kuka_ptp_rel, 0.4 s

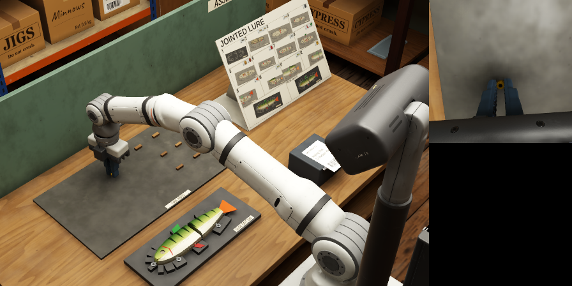R joints -5 65 50 0 66 86, 786 61 26, -1 0 -100, -99 -15 1, 10. Torso joints 471. Base. Camera -351 843 1312, 52 -55 -66, -73 -69 0

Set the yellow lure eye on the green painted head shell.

PTP_REL {A1 -1.13, A2 -9.01, A3 11.11, A4 0.01, A5 -2.10, A6 1.12}
GRIP(7.7)
